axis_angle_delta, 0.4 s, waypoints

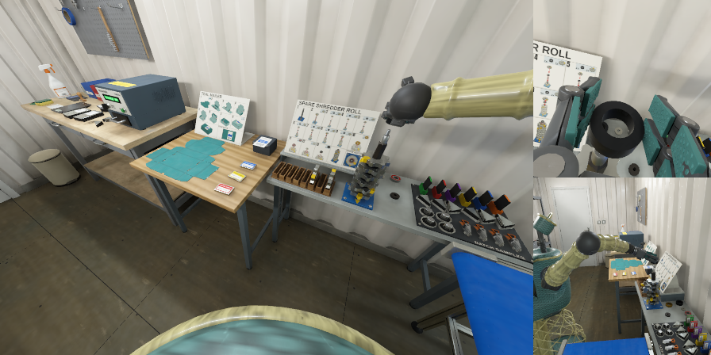R 808 -391 381, 81 -43 -40, -47 -88 -1, 58. Base. Camera 135 9 615, 76 8 -64, 11 -99 0

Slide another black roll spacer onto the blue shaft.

position: 0.1 0.7 -9.6; rotation: -0.02 0.03 -1.00 2.2; gripper: 4.8
base: 0.0 0.0 0.0
